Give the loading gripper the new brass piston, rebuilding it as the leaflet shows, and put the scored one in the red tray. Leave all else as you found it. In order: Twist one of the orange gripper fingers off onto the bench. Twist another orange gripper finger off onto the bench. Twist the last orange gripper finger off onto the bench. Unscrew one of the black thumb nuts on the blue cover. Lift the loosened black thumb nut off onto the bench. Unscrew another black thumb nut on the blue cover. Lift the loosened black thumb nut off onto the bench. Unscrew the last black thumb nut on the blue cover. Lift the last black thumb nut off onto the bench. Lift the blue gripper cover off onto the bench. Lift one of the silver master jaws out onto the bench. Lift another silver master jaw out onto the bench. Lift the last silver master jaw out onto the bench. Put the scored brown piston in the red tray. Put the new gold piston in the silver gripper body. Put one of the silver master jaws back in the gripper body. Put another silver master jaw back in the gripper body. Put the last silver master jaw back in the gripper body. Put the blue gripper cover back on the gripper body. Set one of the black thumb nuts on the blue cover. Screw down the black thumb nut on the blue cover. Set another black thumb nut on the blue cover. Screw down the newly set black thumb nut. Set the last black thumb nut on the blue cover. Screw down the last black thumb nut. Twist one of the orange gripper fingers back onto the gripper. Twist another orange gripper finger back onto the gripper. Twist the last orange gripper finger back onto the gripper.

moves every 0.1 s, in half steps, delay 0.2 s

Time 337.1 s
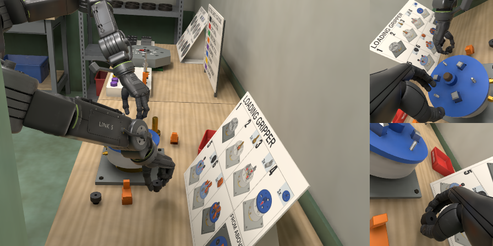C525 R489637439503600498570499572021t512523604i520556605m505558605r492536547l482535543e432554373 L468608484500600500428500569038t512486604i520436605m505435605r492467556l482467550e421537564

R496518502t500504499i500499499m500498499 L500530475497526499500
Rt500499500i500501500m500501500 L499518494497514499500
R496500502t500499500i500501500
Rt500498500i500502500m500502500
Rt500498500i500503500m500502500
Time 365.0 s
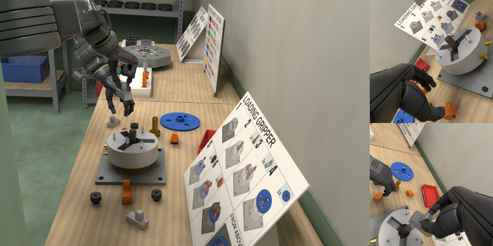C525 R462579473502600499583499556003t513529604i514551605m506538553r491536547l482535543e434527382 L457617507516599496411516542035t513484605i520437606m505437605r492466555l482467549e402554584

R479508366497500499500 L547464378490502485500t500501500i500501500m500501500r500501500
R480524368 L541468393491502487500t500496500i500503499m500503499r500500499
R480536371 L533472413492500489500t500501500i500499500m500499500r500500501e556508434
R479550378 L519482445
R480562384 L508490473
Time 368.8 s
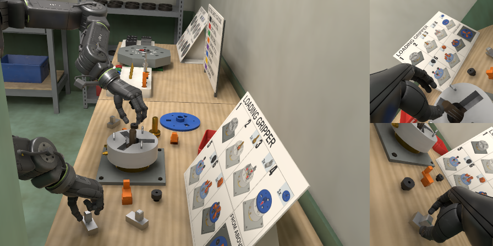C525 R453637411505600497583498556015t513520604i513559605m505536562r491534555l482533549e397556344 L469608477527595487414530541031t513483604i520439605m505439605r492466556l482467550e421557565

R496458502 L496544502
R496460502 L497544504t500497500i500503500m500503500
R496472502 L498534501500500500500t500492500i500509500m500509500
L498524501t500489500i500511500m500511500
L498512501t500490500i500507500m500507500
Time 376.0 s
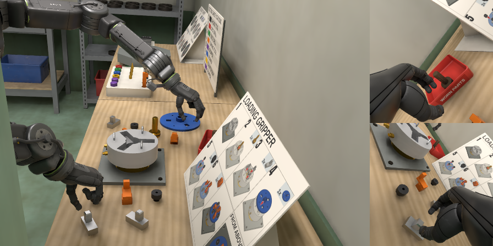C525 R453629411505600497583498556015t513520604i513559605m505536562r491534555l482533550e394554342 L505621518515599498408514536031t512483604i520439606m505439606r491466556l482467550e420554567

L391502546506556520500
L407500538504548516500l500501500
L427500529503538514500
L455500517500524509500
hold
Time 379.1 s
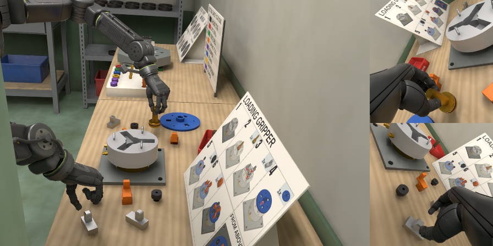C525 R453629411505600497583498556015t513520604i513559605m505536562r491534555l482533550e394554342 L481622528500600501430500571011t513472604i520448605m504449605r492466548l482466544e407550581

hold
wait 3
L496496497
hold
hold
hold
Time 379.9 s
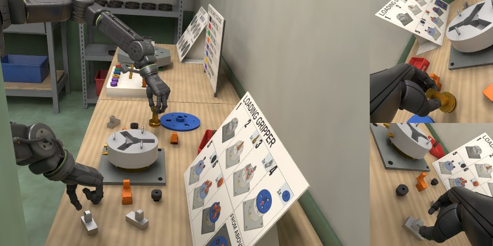C525 R453629411505600497583498556015t513520604i513559605m505536562r491534555l482533550e394553343 L481622528500600500430499571011t513472604i520448605m504449605r492465548l482466544e407550581

R498496496503502505500 L497468495
R499494494507504510500 L495438487
R499492494 L489414463499500498500
L481410438497500499500
R496498497501502502500 L477424408t503475489i497516493m500513494r500499499l500499499e521456480
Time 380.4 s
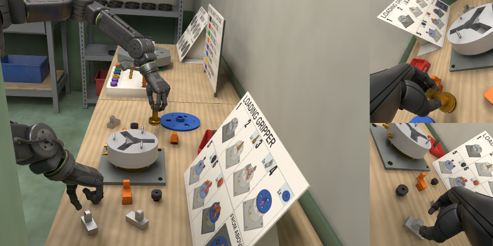C525 R453629411501600499584500555015t513520604i513559605m505536562r491534555l482533550e393553342 L481616526500600500430500571011t513472604i520448605m504449605r492465548l482466544e406547581

L474446390e533460469
L470464378e547466455
L468474375497502499500e550474449
R498498501 L467476373e552476444
L465480374e552478439
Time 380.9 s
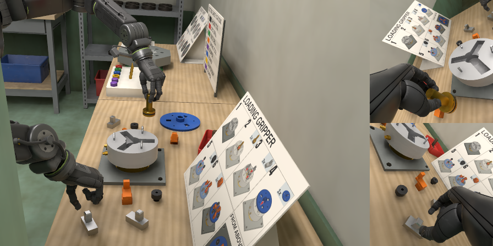C525 R453629410500600500584500554015t513520604i513559605m505536562r491534555l482533550e393553342 L476603505500600500430500571011t513472604i520448605m504450605r492465547l482465543e412539575

L467494382497500499500e553490434
L471512393497500499500e550504435
L480532427e537518454
L488544464e524528472
L494534492e511524490
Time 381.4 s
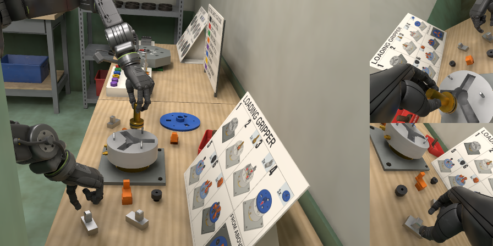C525 R453629410500600500584500554015t513520604i513559605m505536562r491534555l482533550e393553342 L470602482501600498430502571011t513472604i520448605m504450605r492465547l482465543e421536564

L496518500e503514501
Le503504496
L496498502499500498500
hold
hold
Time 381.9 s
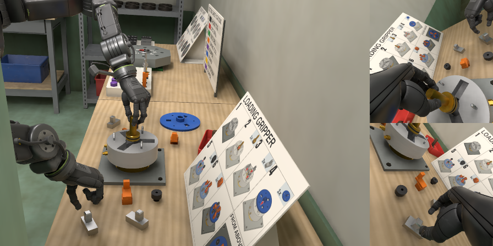C525 R453629411500600500584500554015t513520604i513559605m505536562r491534555l482533550e393553342 L469608477501600498430502571011t513472604i520448605m504450605r492465547l482465543e424540560

hold
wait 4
L497496504
hold
hold
hold
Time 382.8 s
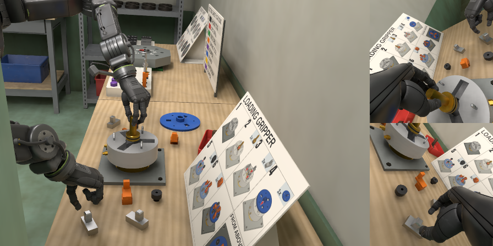C525 R453629410500600500584500554015t513520604i513559605m505536562r491534555l482533550e393553342 L469608477501600497430503571011t513472604i520448605m504450605r492465547l482465543e424540560

L496502500
L496506500501500497500t502475489i497517493m501513493r500499499
L496508500
L496510502
L496510502
L496510502
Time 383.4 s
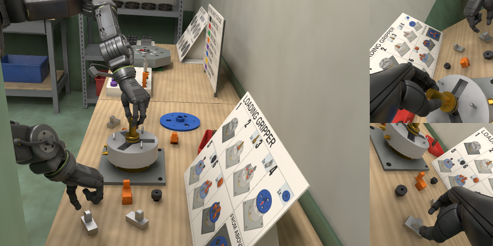C525 R453629410500600500584500554015t513520604i513559605m505536562r491534555l482533550e393553342 L469609477502600498430503571011t512473604i521449605m506449605r492464547l482465543e424541560

L496510502
hold
hold
hold
L496500500t505475489m499513493
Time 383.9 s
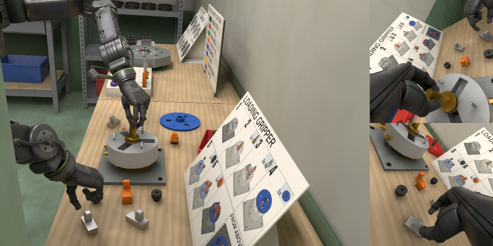C525 R453629411500600500584500554015t513520604i513559605m505536562r491534555l482533550e393553342 L469610477503600498430504571011t511472604i521450605m506449605r492464547l482465543e425542561

L494492501
L496484500
L496478502
L496480502
hold
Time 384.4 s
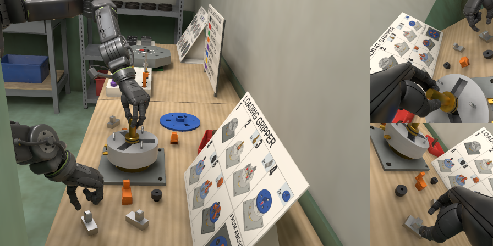C525 R453629410500600500584500554015t513520604i513559605m505536562r491534555l482533550e393553342 L469609477502600498430503571011t512473604i521449605m506449605r492464547l482465543e424541561

hold
L498496501t505474489
hold
hold
hold
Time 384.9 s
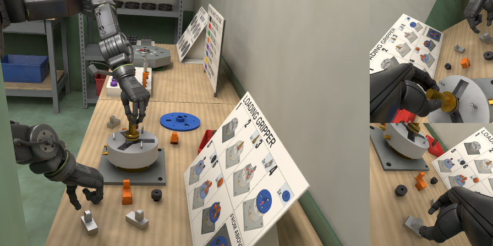C525 R453629410500600500584500554015t513520604i513559605m505536562r491534555l482533550e393553342 L469608477502600498430503571011t512473604i521449605m506449605r492464547l482465543e424540561

L498502501503500496500
L497506499506500495500
L497510499
L497512499
L496512502
L497510504
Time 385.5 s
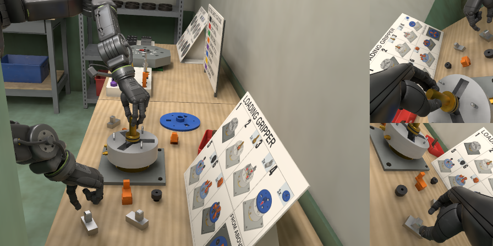C525 R453629410500600500584500554015t513520604i513559605m505536562r491534555l482533550e393553342 L469609477504600500430503572011t513473604i521449605m506449605r492464547l482465543e425541560

L497506504t505474488m498513493
hold
hold
hold
L496510502
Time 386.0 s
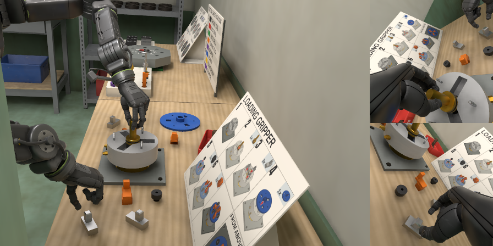C525 R453629410500600500584500554015t513520604i513559605m505536562r491534555l482533550e393553342 L469611477505600501430503572011t514473604i521449605m505449604r492464547l482465543e425543560

L496522502e506510490
L496530502
L498530501
L497524499
L497520499t503480493i496513495m500510495
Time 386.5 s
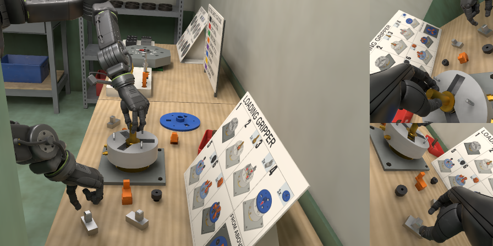C525 R453629410500600500584500554015t513520604i513559605m505536562r491534555l482533550e393553342 L469615477504600501430503572011t514473604i521449605m505450604r492464547l482465543e426544559

Lt501493498i498504498m500504498
Lt500501500i500499500m500499500
Lt500501500i501499500m500498500
Lt500501500i501499500m500498500
Lt500502500i500498500m500498500
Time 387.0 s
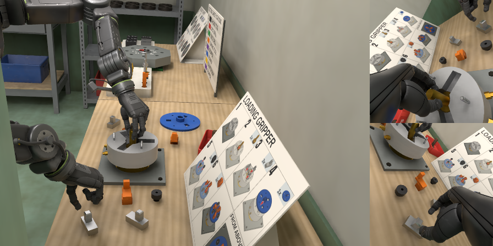C525 R453629410500600500584500554015t513520604i513559605m505536562r491534555l482533550e393553342 L469619477505600501430503572013t514474604i521448605m505449605r492464547l482465543e426547559

Lt500505500i500494500m500494500r500501501l500500501
Lt500508500i499492500m500492501
Lt499506500r500501504l500501503
Lr500501503l501503504
R498502501 L497496504r500501506l501502505
R499520503 L497482504
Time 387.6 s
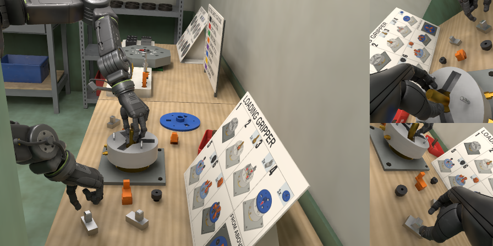C525 R453629410500600500584500554015t513520604i513559605m505536562r491534555l482533550e393553342 L469619477505600501430503572030t513482604i521439605m505440605r492465549l481466544e426547559

R499542503t500502500i500498500 L496464502r500501504
R499548503t500508500i500492500 L498450501r500500502l500500501
R496540502t500505500i501494500 L498448501m501500500l500500501
R496522502t500506499i501495499m500500499r500500499l500500499 L498462501
Rt500501500i500499500m500500501r500500501l500500501 L496480502i499500500
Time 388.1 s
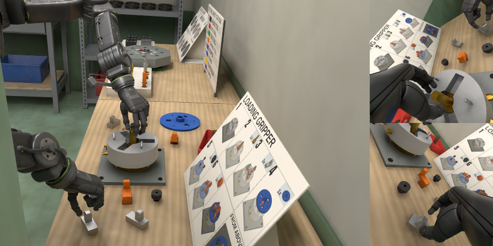C525 R453635411500600500584500554009t513524604i513555605m505536562r491534555l482533550e396555344 L469613477505600501430503572031t513483604i521439605m505439606r492466555l482468549e425543560

Rt500503500i500497500
Rr500500501l500500501
Rt500504500i500496500
Rt500502499i500497499m500500499r500500499l500500499
Rt501507498i501493498m500500498r500500498l500500498
R498496501t501511496i502489496m500500497r500500497
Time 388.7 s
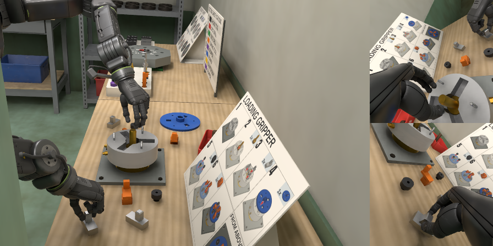C525 R453637411500600500584500554003t513528604i513551605m505536562r491534555l482533550e397556344 L469609477505600501430503572031t513483604i520439605m506439605r492466555l482468550e425541560

R498484501l501500498
R498466501t501512496i502489496m500500497r500500498l501501498
R498448501i501489496r500500498
R496440502m500500497r500500498l500500498
R496454502r500500498l500500498
R497474504
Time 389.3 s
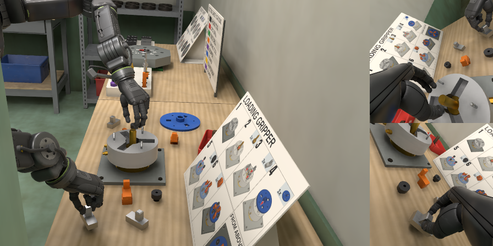C525 R453630410500600500584500554002t513529604i513551605m505536558r492534552l482534547e394554342 L469609477505600501430503572031t513483604i520439605m506439605r492466555l482468550e425541560

R499490503m500500497r500500498l500500498
hold
hold
Rm500501498r500501498l500501499
Lt500502501i500496501m499503498
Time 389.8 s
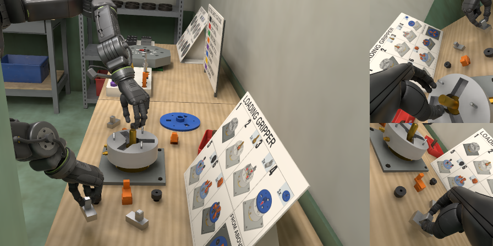C525 R453627411500600500584500554002t513529604i513551605m505536554r492534549l482534544e393553342 L469609477504600501430503572031t513483604i520439605m506439605r492466555l482468550e425541560

Lt500511502i498487502m499515489
Lt500520500i496478500m499522474
Lt500524498i495477498m500520466
Lt500518497i495485497m501510471
Lm501503484
Li498498499m500501494
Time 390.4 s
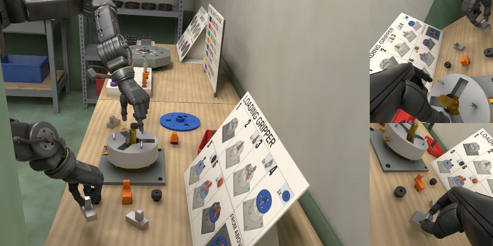C525 R453627411500600500584500554003t513529604i513551605m505537553r492535548l482535544e393553342 L469609477505600501430503572053t512504605i515415605m505463575r492466555l482468550e425541560

Lm500500496
R498496505 L496498505t500493501i499502501
R501488527 L491490521500496500500t500487501i500506501
R504476554499498498500 L483484541500490500500t500485501i500511501e479488529
R507464587 L471494569499486503500t500487500i500513500e461494554
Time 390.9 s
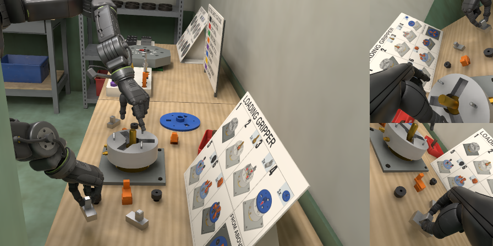C525 R453627411500600500584500554003t513529604i513551605m505537553r492535548l482535544e393553342 L469609477505600501430503572056t513507604i513413605m505464563r492466555l482468550e425541560

R511458607498498496500 L461512593499484503500t500488500i500511500e445504572
R512454618 L455528607499484503500t500486500i500510500e432518581
R513452620498498496500e607486570 L452532611499484503500t500492500i500512500e426522578
R510452619e603482579 L452534611499484503500i500512500e417524575
R510452619e601478589 L452532611499484503500t500498500i500505500e412520569
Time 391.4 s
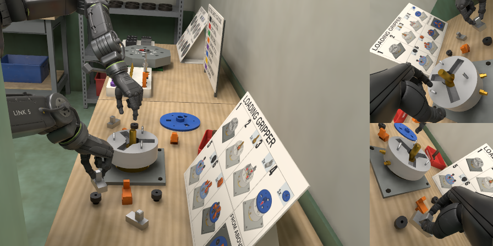C525 R455620430501600499584500555003t513529604i513551605m505537553r492535548l482535544e408552349 L462611494503600500423502564026t512486605i513431606m505464563r492466555l482468550e416541572

R510454619499498498500e592478594 L452534611501484502500t500498500i500504500
R512452618498498496500e584478605 L454532610501484502500t500497500
R512452618e575478603 L454532610500484504500t500499500i500504500
R511454616498498496500e565478606 L453532608500484504500t501494499i501508498m500500498r500500499e395526546
R511452616e556476611 L453532608499484503500t500499500i500502500m500499500r500500501e389528538
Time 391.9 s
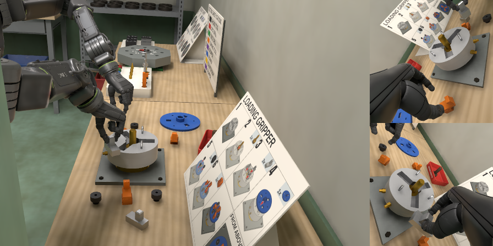C525 R459609459503600497583499556003t513529604i513551605m505537553r492535548l482535544e432547373 L452619520502600500415502553017t513482605i513441606m505464563r492466555l482468550e391547590

R510458614500498496500e546478614 L455536603501484502500t500499500i500498500m500499500
R510476605 L465538579501486502500m500500501
R508502588501498497500t500511496r500501499l500501499 L475540551501488502500
R506528555499498498500 L487530523501492502500
R504546525
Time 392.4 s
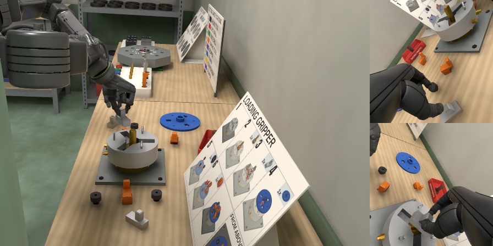C525 R462603483504600496582499557003t513529604i513551605m505537553r492535548l482535543e442544396 L443627540500600499410501543015t513480604i513442605m505463562r492466556l482468550e371552596

R501552502
R498548496 L498498496
R495530496
R496514497
hold
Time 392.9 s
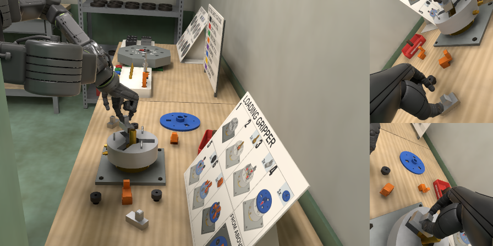C525 R462612486505600496582499557003t512529604i513551605m505537553r492536547l481536543e443550400 L443629541500600500409500542015t513480604i513441605m505463562r492466556l482468550e371552596

hold
hold
hold
hold
R497498495 L500498496
L499498494
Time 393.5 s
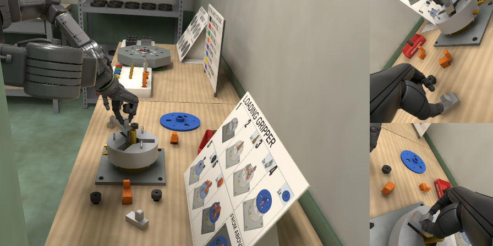C525 R462613486505600496582498557003t512529604i513551605m505537553r492536547l481536543e443551400 L443629541500600500409500542015t513480604i513441605m505463562r492466556l482468550e371552596

hold
R498498496
hold
L499498498
hold
R497502495502502487500e500500500
R495508491507506474500
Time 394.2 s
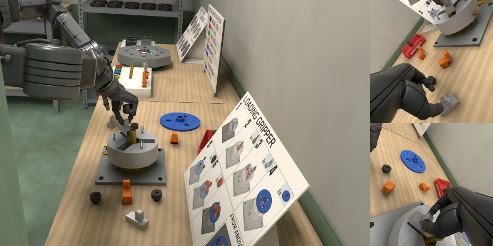C525 R462613486505600496582498557003t512529604i513551605m505537553r492536547l481536543e443551400 L443629541500600500409500542015t513480604i513441605m505463562r492466556l482468550e372552596

R494510492507506474500
R495508494505504484500
R495506496
hold
R494502497
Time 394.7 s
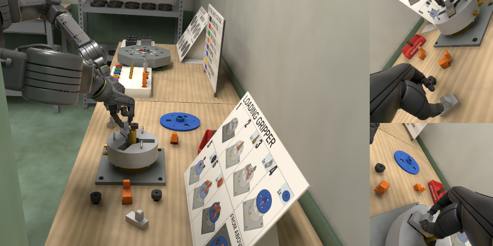C525 R462615485518598499583486555003t512529604i513551605m505537553r492536547l481536543e443553399 L443629541500600500409500542015t513480604i513441605m505463562r492466556l482468550e372553596

R494502497499500503500
R496504497497500508500
R502504499495500512500
R502504499497500511500
hold
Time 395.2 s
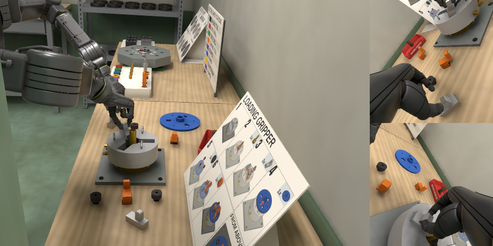C525 R462616485514599497583490555003t512529604i513551605m505537553r492536547l481536543e443553400 L443629541500600500409500542015t513480604i513441605m505463562r492466556l482468550e372553596

R498498496499500503500
hold
hold
R503504501494500510500
R506510503487500518500
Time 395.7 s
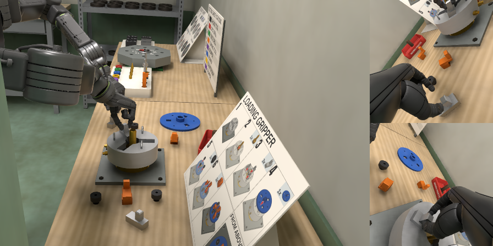C525 R462617485511599496583493555003t512529604i513551605m505537553r492536547l481536543e443553400 L443629541500600500409500542015t513480604i513441605m505463562r492466556l482468550e372553596

R505514504489500517500
R502514504t501508498i501491498
Rt500503499i500497499
Rt500499500i500501500
R498498496t500499500
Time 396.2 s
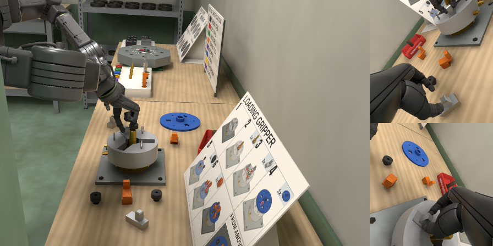C525 R463620485502600490583503555003t512529604i513551605m505537553r492536547l481536543e444553403 L443629541500600500409500542015t513480604i513441605m505463562r492466556l482468550e372553596

Rt500499500i500502500
Rt500498500i500503500
Rt500495500i500506500m500500501r500500501l500499501
Rt500493500m500498503r500498503l501498504
Rt500495500m500499506r500499505l500499503
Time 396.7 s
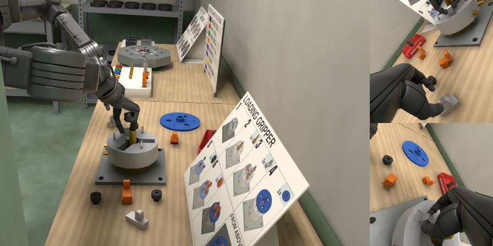C525 R463620485502600490583503555009t512525604i513555605m505537553r492536547l481535543e444553403 L443629541500600500409500542015t513480604i513441605m505463562r492466556l482468550e372553596

Rm500499506r500499503l501499505
R497496499m500500505r500500502 L497502499
R497484499m500500502r500500502 L497522499
R497470499m500500502l500499502 L497542499t500497500i500502500
R498460496r500500502l500500501e502470499 L496548497t500491500i500508500
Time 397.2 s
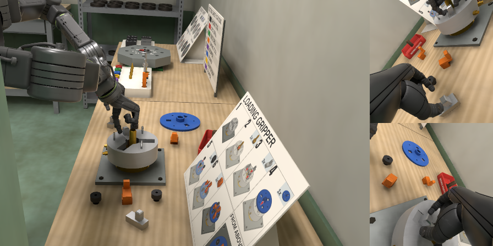C525 R463619485502600490583503555015t512520604i513558605m505536560r492534552l482533548e444553403 L443629541500600500409500542015t513480604i513441605m505463562r492466556l482468550e372553596

R498460496r500500502l500500501 L496538497t500497500i500504500
R498470496m500501501 L498522496t500494499i500506499m500500499r500500499
Rm500501501r500500502 Lt500498500i500503500m499500500
Lt500496500i500504500m500500501
Lt500499500i500502500m500500501
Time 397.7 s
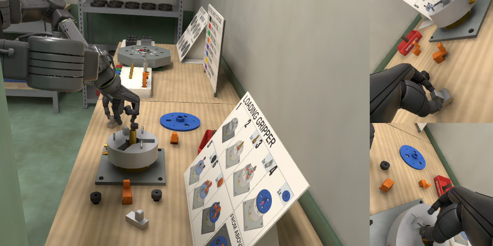C525 R463612485502600491583503555015t512520604i513558605m505536562r492534555l482533550e444548403 L443637541500600500409500542006t513474604i513448605m505463562r492466555l482468550e375554595

Lt500497499i500503499m501500500
Lt500493497i501507497m500500497r500500498l500499499
L496498497t501489496i502510496l501500498
L496496497m500500497r500500497
L498482496i502510497m500500497l501500498
L499464498t501490497r500500498l500500498
L499446498m500500497r500500498
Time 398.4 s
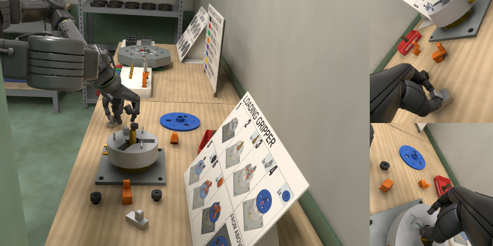C525 R463612485502600490583503555015t512520604i513558605m505537562r492534556l482533550e444548403 L443637541500600500409500542003t513472604i514450605m505463559r492466552l483467547e375554595

L497438499r500500498l500500498
L498454496
L498474496m500500498r500500498l500499498
hold
hold
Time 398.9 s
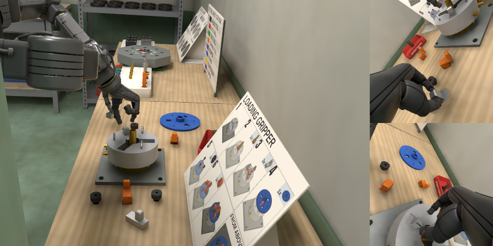C525 R463612485502600490583503555015t512520604i513558605m505537562r492534556l482533550e444548402 L443628541500600500409500542003t513472604i514450605m505463556r492466550l482467545e371552596

Lm500500498r499499499l500499499
R497494495 L498494496
R501476484501496502500 L501478481
R505460466503490501500 L506460461501500497500
R514470432504486503500 L518450427m500499499r500499499l500499499
R522496400505484502500 L525452401503500496500
